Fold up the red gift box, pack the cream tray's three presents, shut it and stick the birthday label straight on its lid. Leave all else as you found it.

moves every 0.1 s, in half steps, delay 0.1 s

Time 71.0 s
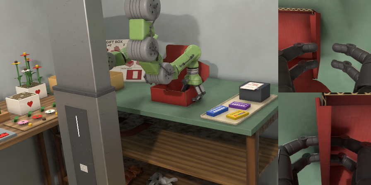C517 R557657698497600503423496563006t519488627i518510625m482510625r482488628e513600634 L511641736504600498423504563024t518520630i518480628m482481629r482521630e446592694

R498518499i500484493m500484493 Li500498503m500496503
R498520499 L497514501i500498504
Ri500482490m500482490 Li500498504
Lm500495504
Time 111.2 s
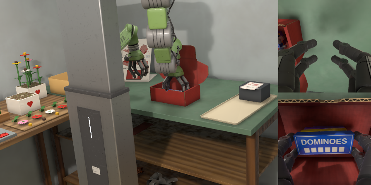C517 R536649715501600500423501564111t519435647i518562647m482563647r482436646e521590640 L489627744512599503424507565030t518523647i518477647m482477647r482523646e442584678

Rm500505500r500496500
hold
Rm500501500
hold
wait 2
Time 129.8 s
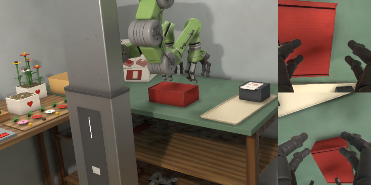C517 R567620679511598514418517445064t518460647i518540647m482540647r482460647e515583609 L534625726507600506560491579091t518553647i518446647m482446647r482553647e465582686

R619496517499486494500 L414488555505492496500
R618496507500488493500 L408494558505490496500
R621494500500488493500 L406496560505490496500
R622496491499486494500 L405496561505490496500
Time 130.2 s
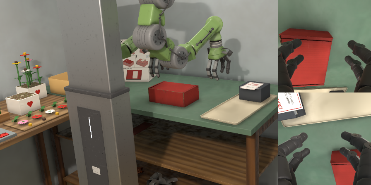C517 R593620682512598515424519437065t518459647i518540647m482540647r482459647e529581622 L516623739511599510554486583090t518553647i518447647m482447647r482553647e455584685

R623496486499486494500 L413498557504492498500
R621496485500486493500 L448498535503496499500
R613496487500488493500 L481498511
R570496489
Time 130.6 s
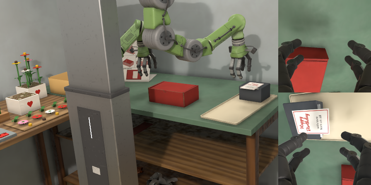C517 R619619679513598515432520429065t518459647i518540647m482540647r482459647e545576629 L502622749512598513550483585090t518553647i518447647m482447647r482553647e448585684

R523496494499498497500
hold
L497500498
hold
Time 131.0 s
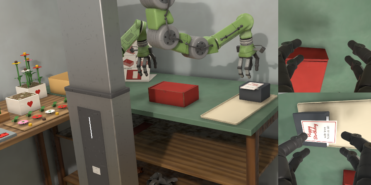C517 R625619678514598515434521428065t518459647i518540647m482540647r482459647e552574630 L502622749512598513550483585090t518553647i518447647m482447647r482553647e448585683

hold
R499500502
hold
hold
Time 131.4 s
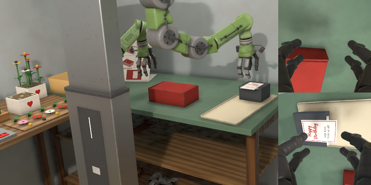C517 R625619679514598515434521428065t518459647i518540647m482540647r482459647e551574630 L502622749512598513550483585090t518553647i518447647m482447647r482553647e448585683

R498498499
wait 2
R499530502
R501560506
R501566506
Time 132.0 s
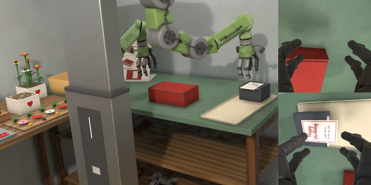C517 R625622679514598515434521428065t518459647i518540647m482540647r482459647e551574631 L502622748512598513550483585090t518553647i518447647m482447647r482553647e448585683

R499558504
R499548502
R497540501
R502522504
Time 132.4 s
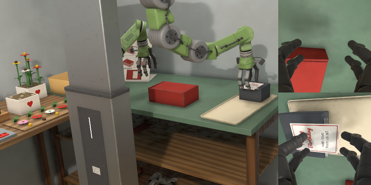C517 R626635680514598515434520428065t518459647i518540647m482540647r482459647e551578631 L502622749512598513550483585090t518553647i518447647m482447647r482553647e448585683

R508504510
R509494508
R504492505
R504484505
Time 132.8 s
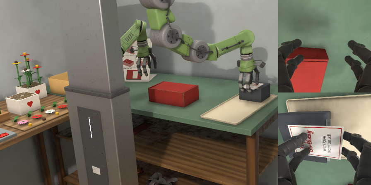C517 R627638682514598515434521428065t518459647i518540647m482540647r482459647e553578632 L502622749512598513550483585090t518553647i518447647m482447647r482553647e448585683

R504482505t500503500i500497500m500497500r500503500
R502484501t500505500i500495500m500495500r500505500
R498486499t500505500
Rt500505500i500495500m500495500r500505500
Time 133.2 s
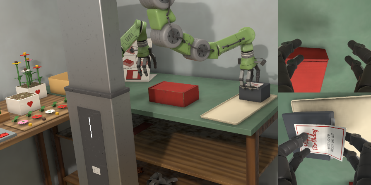C517 R628635683514598515434521428061t518461647i518539647m482539647r482461647e554576633 L502622749512598513550483585090t518553647i518447647m482447647r482553647e448585683

R497496498t500505500i500495500m500495500r500505500
R497496498t500505500i500495500m500495500r500505500
Rt500505500i500495500m500495500r500505500
R497496498t500505500i500494500m500494500r500505500
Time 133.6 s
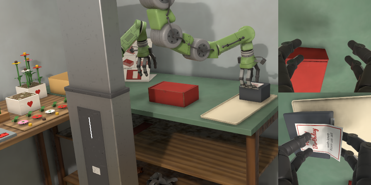C517 R628634683514598515434521428050t518467647i518533647m482533647r482467647e554576633 L502622749512598513550483585090t518553647i518447647m482447647r482553647e448585683

Rt500505500i500494500m500494500r500505500
R497496498t500505500i500494500m500494500r500505500
Rt500505500i500494500m500494500r500505500
R497498498t500505500i500494500m500494500r500505500
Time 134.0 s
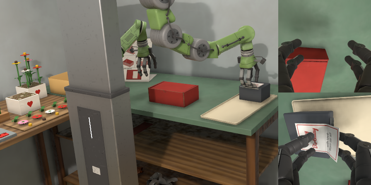C517 R628634683514598515434521428037t518473647i518527647m482527647r482472647e553576632 L502622749512598513550483585090t518553647i518447647m482447647r482553647e448585683

R497498498t500505500i500494500m500494500r500505500
R497496498t500505500i500494500m500494500r500505500
R498496496t500505500i500494500m500494500r500505500
Rt500505500i500494500m500494500r500505500
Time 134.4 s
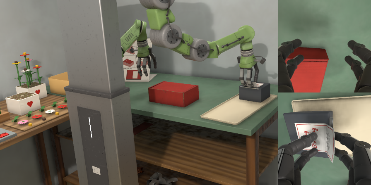C517 R628633682514598515434521428024t518480647i518520647m482520647r482478647e553577632 L502622749512598513550483585090t518553647i518447647m482447647r482553647e448585683

R497496498t500505500i500494500m500494500r500505500
Rt500505500i500494500m500494500r500505500
R497498498t500505500i500494500m500494500r500505500
R495498497t500505500i500494500m500494500r500505500
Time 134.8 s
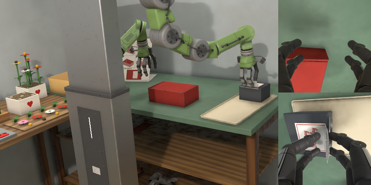C517 R627633682514598515434521428012t518486647i518513647m482513647r482483647e553577632 L502622749512598513550483585090t518553647i518447647m482447647r482553647e448585683

Rt500505500i500494500m500494500r500505500
R497496498t500505500i500494500m500494500r500506500
Rt500505500i500496499r500506500
Rt500502500i500497499m500497499r500506500
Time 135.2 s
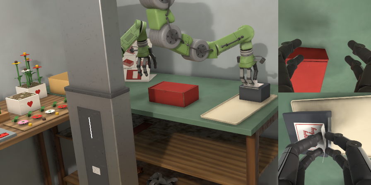C517 R627633682514598515434521428000t518492647i518507647m482507647r482489647e552577632 L502622749512598513550483585090t518553647i518447647m482447647r482553647e448585683

Rt500502499i500496498m500497498r500502499
Rt500512494i500481490m500481490r500516491
Rt500522487i500467479m500468479r500529481
Rt500528481i500460470m500461470r500537472
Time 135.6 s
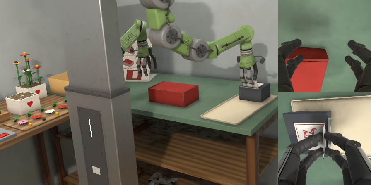C517 R627633682514598515434521428000t518493647i518506647m482505647r482492647e552577632 L502622749512598513550483585090t518553647i518447647m482447647r482553647e448585683

Rt500527482i500462471m500462471r500536474
Ri500462472m500463472
R498498499
hold
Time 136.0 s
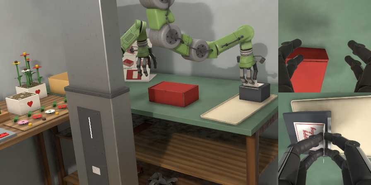C517 R627633682514598515434521428000t518494646i518504646m482503646r482494645e552577632 L502622749512598513550483585090t518553647i518447647m482447647r482553647e448585683

hold
R499498497
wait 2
R505490503 L508500510493488503500
R513482513 L517502521488476504500
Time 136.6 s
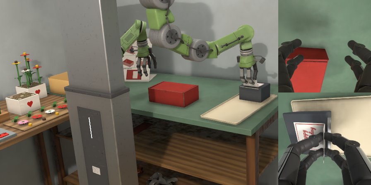C517 R627633681514598515434521428000t518494646i518504646m482503646r482494645e552577632 L502622749512598513550483585090t518553647i518447647m482447647r482553647e448585683

R521476522 L521502526487472505500
R523474527 L521502526487472505500
R523468530 L519502525487472505500
R525464531 L519502522487472505500
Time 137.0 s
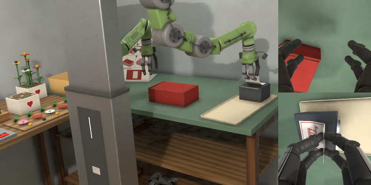C517 R631628686514598515434521428000t518494646i518504646m482503646r482493645e557573635 L506623754506600505533494594090t518553647i518447647m482447647r482553647e455582693

R526460530 L517502521488472504500
R526460530 L518502524488474504500
R525456531 L518502524487474505500
R524456528 L516500523488474504500
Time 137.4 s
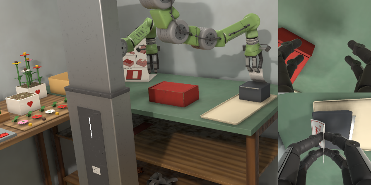C517 R638620693514598515434521428000t518494646i518504646m482503646r482493645e564565641 L511624759502600495513505599090t518553647i518447647m482447647r482553647e463578702

R522454525 L510500514493484503500
R515452520
R511450512
R499454509501500498500 L497496498501500498500
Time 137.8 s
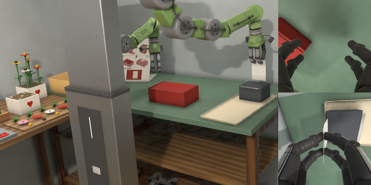C517 R643611699514598515434521428000t518494646i518504646m482503646r482493645e570557646 L513625762500599489500511599090t518553647i518447647m482447647r482553647e467575708

R457472510505500496500
R414492509506498494500
R393502508506498494500e421552478 L497498498e502502504
R391500511506498494500
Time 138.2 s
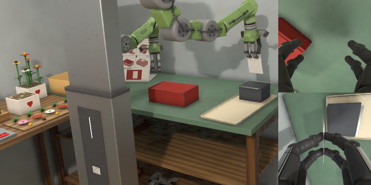C517 R635605701517597518435524428000t518494646i518504646m482503646r482493645e563560645 L513624762500599489500511599090t518553647i518447647m482447647r482553647e466575708

R391502511508498496500
R392506509508498496500
R392506509505498496500
R394504510505498496500
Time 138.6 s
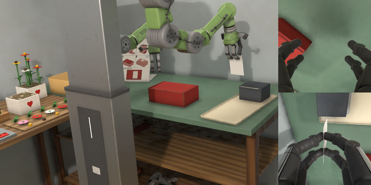C517 R612605704521595524437532429000t518494646i518504646m482503646r482493645e546570638 L513624762500599489500511599090t518553647i518447647m482447647r482553647e466575708

R394504510508500496500
R391504511508500496500
R391502511506498494500
R394504510506498494500
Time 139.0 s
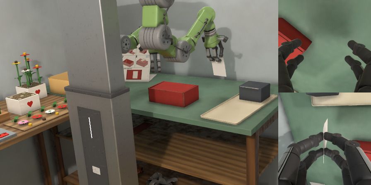C517 R589606707525593528439538431000t518494646i518504646m482503646r482493645e531577631 L513624762500599489500511599090t518553647i518447647m482447647r482553647e466575708

R395504509507498497500
R395504509507498497500
R397504510506498494500
R394504510506498494500
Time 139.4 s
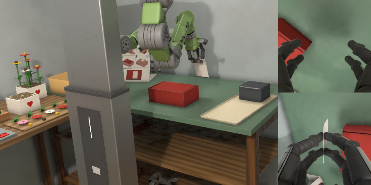C517 R565606710529590533441544432000t518494646i518504646m482503646r482493645e521581624 L513624762500599489500511599090t518553647i518447647m482447647r482553647e466575708

R397502510508498496500
R405502508507498497500
R440502503504498498500t500527482m500464473r500535475
R478502500
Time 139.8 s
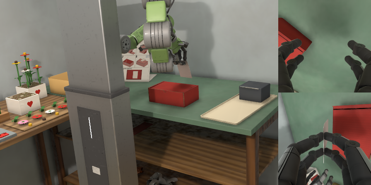C517 R543607713532587538444550434000t518495646i518504646m482503646r482493645e516583619 L513624762500599489500511599090t518553647i518447647m482447647r482553647e467575708

R498500499
hold
hold
hold
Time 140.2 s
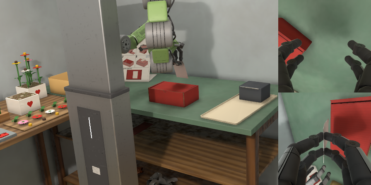C517 R541607713533586539445550434000t518495646i518504646m482503646r482493645e515584618 L513624762500599489500511599090t518553647i518447647m482447647r482553647e467575708

hold
L499500497
hold
hold
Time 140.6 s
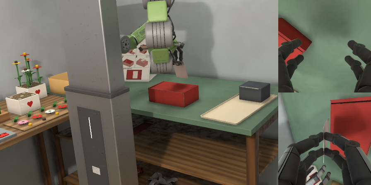C517 R541607713532586539445550434000t518495646i518504646m482503646r482493645e515584618 L513625762500599489500511599090t518553647i518447647m482447647r482553647e466575708

L499498497
hold
R500514500
R500542500
R498552496
